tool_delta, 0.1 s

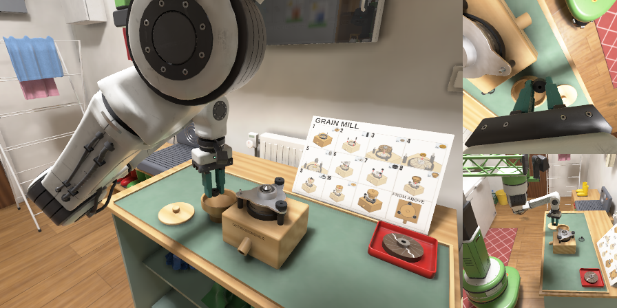R -56 357 607, 0 100 0, -87 0 -50, 26. Camera 516, -1 38 92, 100 3 0

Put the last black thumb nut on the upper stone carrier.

R519476475500500452492
